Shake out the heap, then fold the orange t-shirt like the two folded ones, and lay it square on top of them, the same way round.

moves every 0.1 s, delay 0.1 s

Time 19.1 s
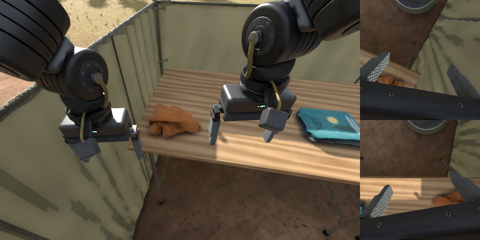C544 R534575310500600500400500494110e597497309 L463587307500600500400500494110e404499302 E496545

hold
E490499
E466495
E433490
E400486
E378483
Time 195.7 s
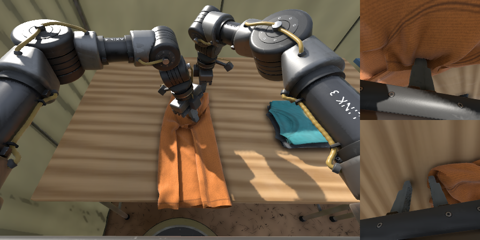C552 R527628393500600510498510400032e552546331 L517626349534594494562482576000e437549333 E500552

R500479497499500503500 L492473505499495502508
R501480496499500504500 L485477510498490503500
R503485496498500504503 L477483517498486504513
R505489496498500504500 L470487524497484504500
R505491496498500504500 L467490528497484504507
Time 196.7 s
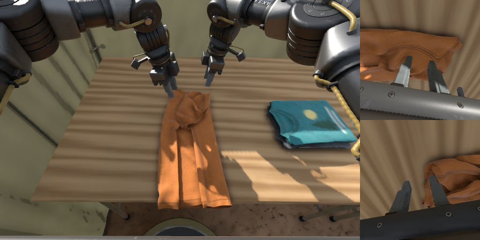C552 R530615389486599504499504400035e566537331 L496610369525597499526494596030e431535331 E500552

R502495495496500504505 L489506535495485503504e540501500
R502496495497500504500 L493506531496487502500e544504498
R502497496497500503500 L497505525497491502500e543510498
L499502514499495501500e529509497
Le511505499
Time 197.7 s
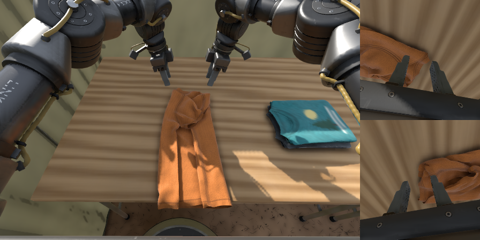C552 R531612386479598497499497400040e568536330 L490612387521598496502504600040e454538330 E500552

R499503500 L503499491501501499496e480493502
R497507501500500499497 L508497480501502498488e464486502
R495510501499500497500e486504501 L513494470502504497500e458489502
R494512502499500497500 L517494464502505496493e461496501
R495512502500499497500 L520495463503506494500e464498500
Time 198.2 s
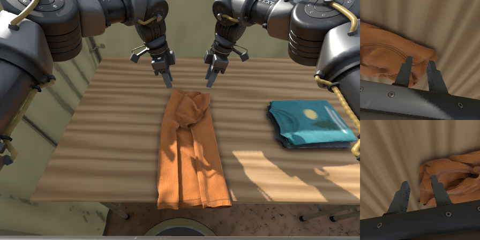C552 R530615387482598496499496400037e563538331 L495611378524597497506501600022e438534331 E500552

R496513502500500497500 L521497464503506494493e472500499
R497511502500500497500 L521498465502506495500e482505500
R497510501499500497497 L522499466502506495495e487505500
R499509500499500497500 L523500468502506495500e494507501
R499509500 L524501468502506495500e498507501
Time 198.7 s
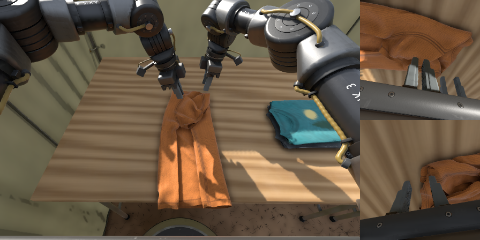C552 R529621388486599495499495400034e556542331 L504610361532595500515496599008e429535331 E500552

R500508500500500499500 L527505468502507496500
R501508500500500499500 L529508469503508496492
R500506500499500499500 L529510472503508496500
R500506500499500499500 L526512475503507496500
R499505500 L521514480502506496500
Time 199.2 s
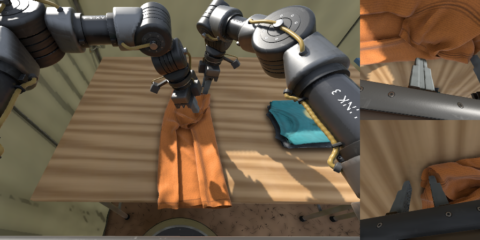C552 R528625388489599494499494400034e552545331 L518613346538592500526489596000e432539332 E500552

R500505499 L515516485501504497500
R500504497 L510519490
R501503495 L507521493500501499500
R500502496 L504519495
R500503498 L502516497
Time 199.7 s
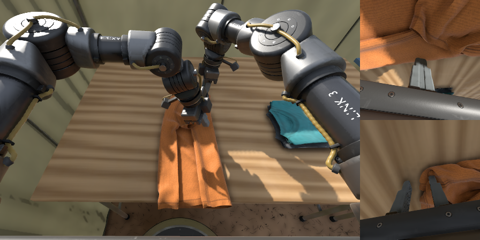C552 R528627386489599493499493400034e554546331 L526623338542591499532486594000e436549333 E500552

R500504499 L501512499
R500504499 L500510500
R500504499 L500506500
L499503500
R499503500
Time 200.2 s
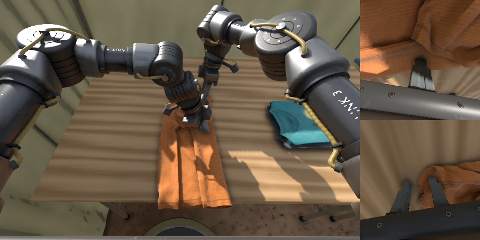C552 R529629386489599494499493400034e555547331 L526627338543590499532486594000e437552333 E500552

hold
hold
hold
R500503499500500500494
R500503498500500500489 L500502500500500501500
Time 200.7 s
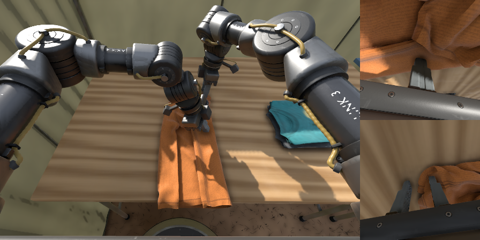C552 R528629386489599493499493400034e554547331 L526627338543590499532486594000e437552333 E500552

R500503497
R500503498500500500493
R499503498 L499502501
R499503499500499500493
R500503498
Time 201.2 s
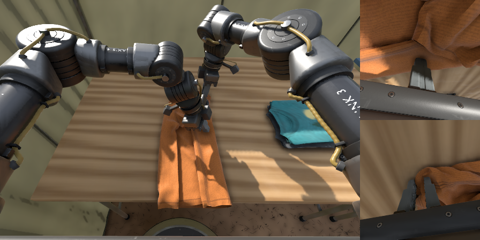C552 R528629384489599493499493400011e556546332 L526627338542591499532486594000e437552333 E500552

R500503498500500500496
R500503498
R500504498
R500503497
R501503497
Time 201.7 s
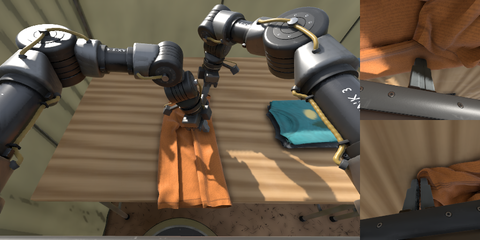C552 R528628383489599493499493400004e559545332 L526627338542591499532486594000e437552333 E500552

R501504498500500500495
hold
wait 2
R501502500
R501501501
R501500503501500500500
